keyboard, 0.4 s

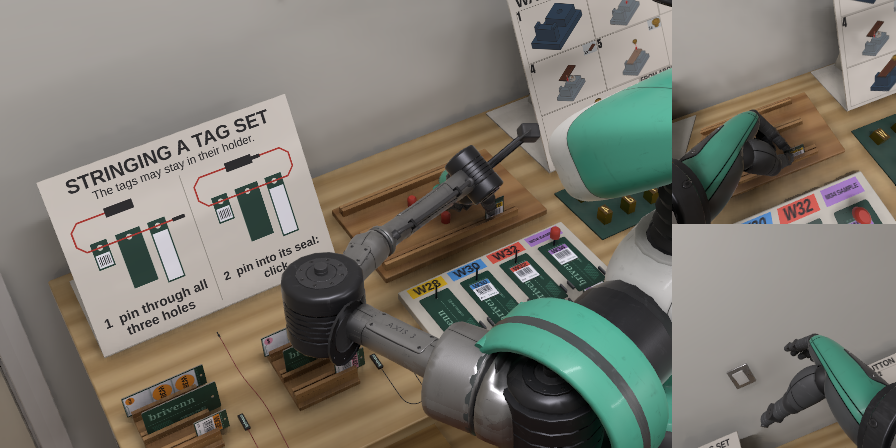R 186 671 1222, -92 34 21, 10 -31 94, 96, tips 15 -12 123, 21 106 124, 4 106 125, -13 107 122, -28 104 102. L 162 1094 1179, 38 91 15, 47 -5 -88, 0, tips 15 -39 125, 16 -52 125, 7 -43 74, -10 -40 66, -21 -39 60. Camera 1995, -5 69 73, 100 7 0

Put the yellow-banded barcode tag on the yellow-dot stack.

L> d1 r26 s1 k1 q1 thumb 1 -3 0 index 0 2 -1 middle 0 0 -4 ring 0 0 -4 little 1 0 -3
